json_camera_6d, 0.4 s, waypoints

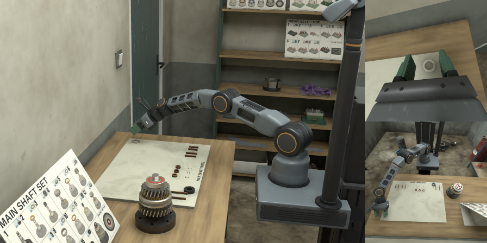R -226 32 2009, -79 52 31, 15 -33 93, 54. Base. Camera 793, 2 -94 -34
{"arm": {"position": [-0.226, 0.032, 2.009], "rotation": [-0.590, -0.787, -0.183, 0.152, -0.331, 0.931], "gripper": 0.054}, "base": [0.000, 0.000, 0.000]}

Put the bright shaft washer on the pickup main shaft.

{"arm": {"position": [-0.229, 0.080, 2.024], "rotation": [-0.590, -0.787, -0.183, 0.152, -0.331, 0.931], "gripper": 0.054}, "base": [0.000, 0.000, 0.000]}
